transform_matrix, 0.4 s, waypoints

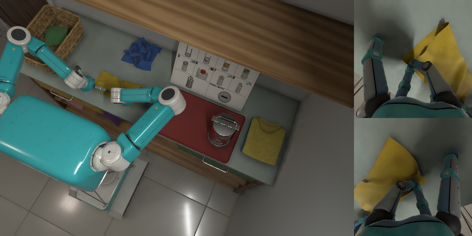R 390 -116 23, 35 3 -94, -93 -6 -35, 0, tips 0 1 122, 83 0 119, 0 7 128, -76 0 122. L 378 113 21, 34 2 -94, 94 6 34, 0, tips 0 4 124, 75 0 122, 0 -3 127, -85 0 118. Base. Camera -44 -583 1330, 31 14 -94, 40 -92 0
right matrix: 0.066 -0.935 0.349 0.390 -0.998 -0.060 0.029 -0.116 -0.006 -0.350 -0.937 0.023; gripper: 0.000; thumb: 0.000 0.001 0.122; index: 0.083 0.000 0.119; middle: 0.000 0.007 0.128; ring: -0.076 0.000 0.122
left matrix: -0.063 0.940 0.336 0.378 0.998 0.058 0.025 0.113 0.003 0.337 -0.942 0.021; gripper: 0.000; thumb: 0.000 0.004 0.124; index: 0.075 0.000 0.122; middle: 0.000 -0.003 0.127; ring: -0.085 0.000 0.118
base: 0.000 0.000 0.000

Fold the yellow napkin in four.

right matrix: 0.066 -0.934 0.350 0.392 -0.998 -0.063 0.019 -0.114 0.004 -0.351 -0.937 0.022; thumb: 0.000 0.025 0.100; index: 0.085 0.000 0.117; middle: 0.000 -0.041 0.085
left matrix: -0.067 0.940 0.335 0.380 0.998 0.061 0.030 0.122 0.008 0.337 -0.942 0.020; thumb: 0.000 -0.025 0.099; middle: 0.000 0.041 0.085
